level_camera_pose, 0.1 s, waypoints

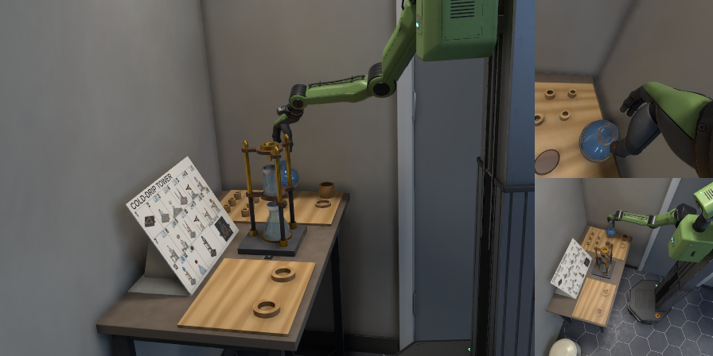R 14 584 2045, 1 100 -1, -50 1 86, 58, tips 15 10 124, 24 83 125, 6 84 125, -10 40 66. Base. Camera 780, -3 32 95, 100 8 0
R503646761501600499450501586058t500500500i500500500m500500500r500500500 B500500500

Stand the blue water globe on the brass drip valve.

R503650762500600500447500585059 B501500499
